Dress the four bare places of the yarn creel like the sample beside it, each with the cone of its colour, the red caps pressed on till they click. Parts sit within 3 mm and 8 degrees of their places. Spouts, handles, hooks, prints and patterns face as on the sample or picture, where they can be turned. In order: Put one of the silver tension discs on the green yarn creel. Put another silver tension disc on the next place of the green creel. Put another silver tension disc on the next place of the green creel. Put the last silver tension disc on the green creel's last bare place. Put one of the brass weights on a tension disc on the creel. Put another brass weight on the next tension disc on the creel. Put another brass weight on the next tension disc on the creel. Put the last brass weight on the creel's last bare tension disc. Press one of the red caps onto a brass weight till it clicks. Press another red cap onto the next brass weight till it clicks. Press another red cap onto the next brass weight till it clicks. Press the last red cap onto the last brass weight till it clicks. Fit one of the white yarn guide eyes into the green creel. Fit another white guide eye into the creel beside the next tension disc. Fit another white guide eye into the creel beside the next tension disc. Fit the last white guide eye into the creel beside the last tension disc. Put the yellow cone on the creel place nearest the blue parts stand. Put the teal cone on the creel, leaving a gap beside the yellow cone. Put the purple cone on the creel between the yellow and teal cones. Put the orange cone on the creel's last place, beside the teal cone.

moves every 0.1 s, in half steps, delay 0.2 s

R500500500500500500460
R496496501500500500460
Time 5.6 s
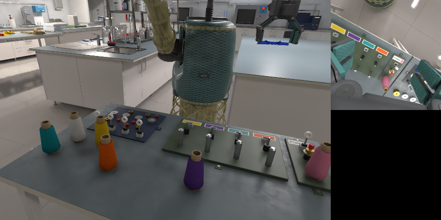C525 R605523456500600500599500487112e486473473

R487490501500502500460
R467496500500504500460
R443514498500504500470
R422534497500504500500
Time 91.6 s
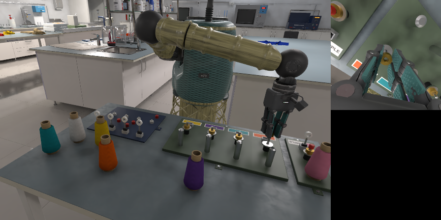C525 R595590405500600500400500490020e486512453

R500512500
R500514500
R500518502
R500520502
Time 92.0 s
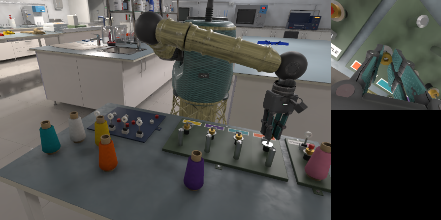C525 R595592405500600500400500490020e486513452

R498524500
R498524500
R498518500
R498512500
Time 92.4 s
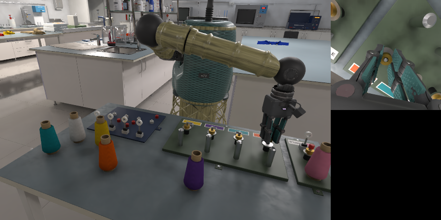C525 R596596406500600500401500490020e486515452

R498508500
hold
hold
hold
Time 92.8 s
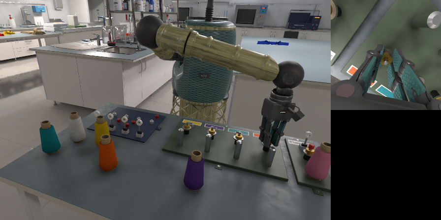C525 R596599406500600500401500490020e486516451

R496500499500500500514
hold
hold
R502500500
hold
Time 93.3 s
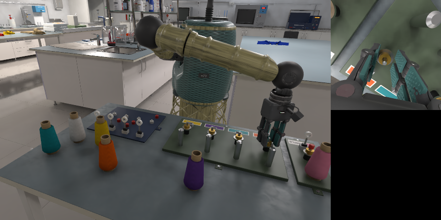C525 R595599405500600500401500490034e486517451

hold
hold
R500486500
R500470500
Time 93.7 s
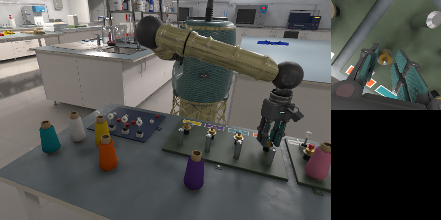C525 R595599405500600500401500490034e486517451

R498444501
R492428506500500500492
R473426518e466464518
R451440531e445470521
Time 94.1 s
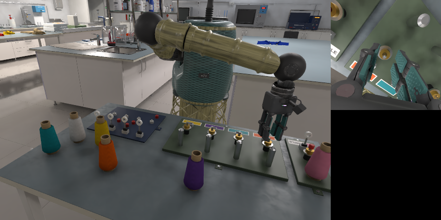C525 R595590405500600500401500490034e486513452

R427466541e423476526
R415490550e410484530
R410504553e405492533
R407510555e406496536
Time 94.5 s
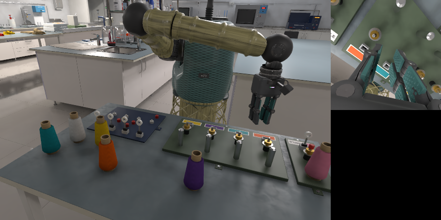C525 R583580413500600499401500490026e474506457

R407514555e408502538
R410514553e409504541
R410514553e410506545
R409514555e411506549
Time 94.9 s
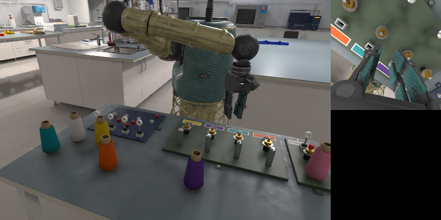C525 R563582424500600499401500490026e454505465

R407514555e412508554
R408512553e415510557
R410514553e416514561
R409514555e417514567
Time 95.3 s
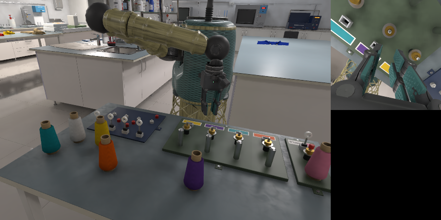C525 R543584435501600499401500490026e434506476

R409514555e418516572
R409514555e421520575
R410514553e422524579
R408512553e424526586
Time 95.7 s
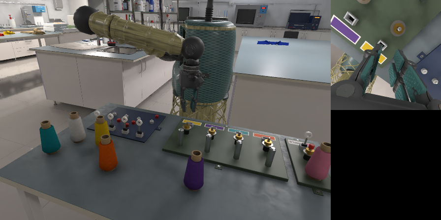C525 R524587447501600499401501490026e415509490

R408514553e427530591
R412518552e433534592
R424530547e444538581
R439540536
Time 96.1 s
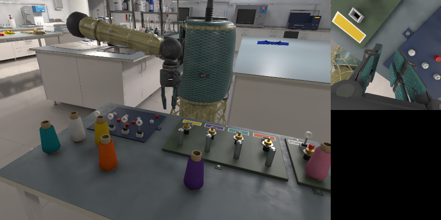C525 R504590458501600499401501490026e398515509

R463540522
R485530509
R497516503
hold
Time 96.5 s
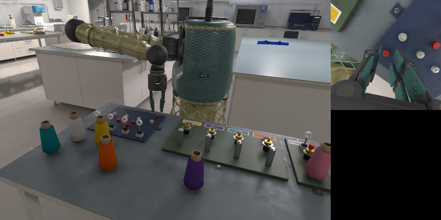C525 R493598465501600500401501490026e389523523

hold
hold
hold
hold
R502500499
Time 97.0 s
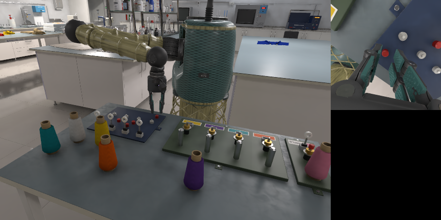C525 R493599465500600500401500490026e388524524

R504500499
hold
R502498500
hold
hold
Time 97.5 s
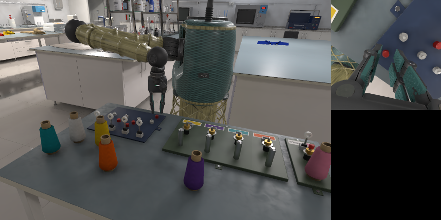C525 R493599465500600500400500490026e389523523

R500508500
R500518500
R500524500
R500528500
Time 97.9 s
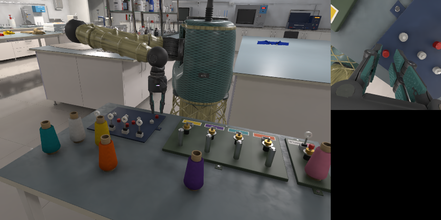C525 R493600465500600500401500490026e389523523

R500526500
R501518502
R502510500
hold
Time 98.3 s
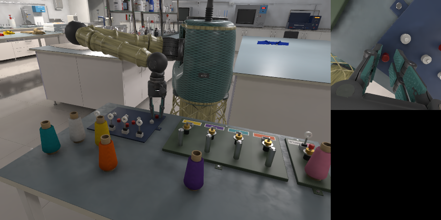C525 R493605465500600500401500490026e389525522

hold
R500500500500500500474
hold
hold
